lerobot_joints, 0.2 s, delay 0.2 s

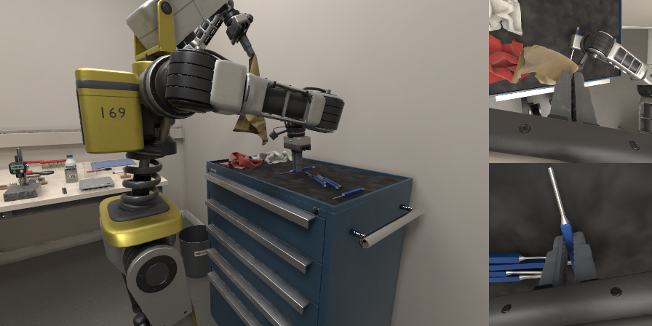R joints 80 13 -82 74 -107 91 -106, 522 -37 423, 9 -3 -100, 25 97 0, 10. L joints 125 37 -68 76 -69 107 -139, 443 162 854, 34 -37 -87, -26 -92 29, 2. Torso joints 484. Base. Camera -117 -626 614, 55 81 -20, 83 -56 0
{"right_j1.pos": 79.8, "right_j2.pos": 12.9, "right_j3.pos": -82.0, "right_j4.pos": 73.6, "right_j5.pos": -106.7, "right_j6.pos": 91.3, "right_j7.pos": -105.8, "right_grip.pos": 9, "left_j1.pos": 125.3, "left_j2.pos": 37.2, "left_j3.pos": -67.9, "left_j4.pos": 75.9, "left_j5.pos": -69.3, "left_j6.pos": 106.6, "left_j7.pos": -138.8, "left_grip.pos": 2, "t1.pos": 483.6, "forward.pos": 0.0, "left.pos": 0.0, "turn_left.pos": 0.0}

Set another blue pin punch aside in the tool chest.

{"right_j1.pos": 81.0, "right_j2.pos": 17.8, "right_j3.pos": -79.7, "right_j4.pos": 80.9, "right_j5.pos": -104.6, "right_j6.pos": 95.3, "right_j7.pos": -93.0, "right_grip.pos": 0, "left_j1.pos": 125.4, "left_j2.pos": 37.2, "left_j3.pos": -67.9, "left_j4.pos": 76.0, "left_j5.pos": -69.3, "left_j6.pos": 106.6, "left_j7.pos": -138.8, "left_grip.pos": 0, "t1.pos": 483.7, "forward.pos": 0.0, "left.pos": 0.1, "turn_left.pos": 0.0}
